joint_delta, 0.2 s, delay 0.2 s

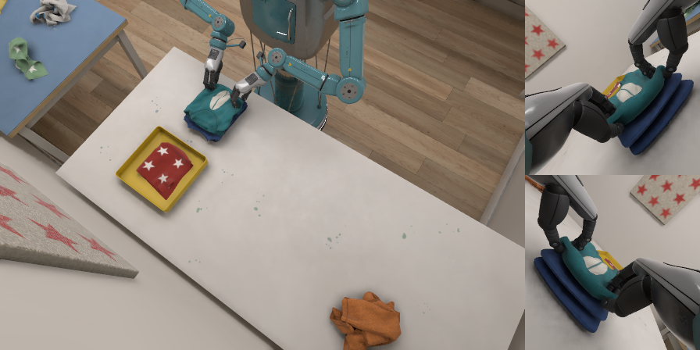R joints 37 41 -77 129 -22 -71 74, 422 -82 62, 42 11 -90, 87 24 43, 12, tips 16 34 124, 21 61 125, 4 62 125. L joints 38 35 -78 126 -21 -72 73, 425 49 62, 41 -13 -90, -86 26 -43, 13, tips 16 -34 123, 21 -62 125, 4 -62 125. Torso joints 308. Base. Camera 911 598 1196, -25 -24 -94, -60 80 -5

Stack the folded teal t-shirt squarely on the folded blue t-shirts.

R515499508514561474475520t500486500i500509501m500507500 L512498510512558476477521t499515501i500492501m500493501
